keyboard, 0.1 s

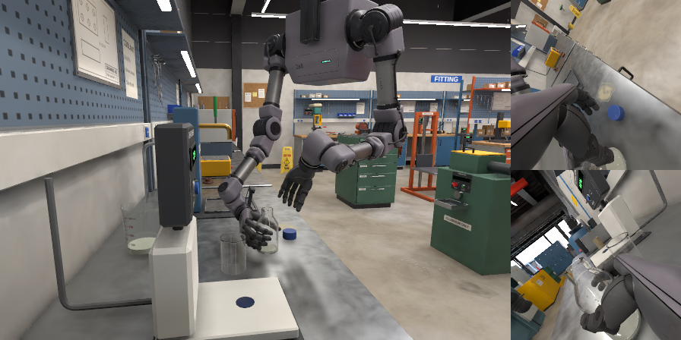R 50 349 897, 84 28 -46, -47 -2 -88, 49, tips 15 11 124, 23 73 125, 5 76 125, -14 80 121, -35 81 108. L 131 281 958, -30 94 -15, 9 -13 -99, 71, tips 15 -4 125, 24 -90 126, 5 -90 125, -15 -91 122, -37 -90 109. Base. Camera 414, 0 17 99, 100 0 0

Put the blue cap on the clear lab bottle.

R> x15 thumb -1 0 0 L> a2 f3 w9 i2 q6 l3
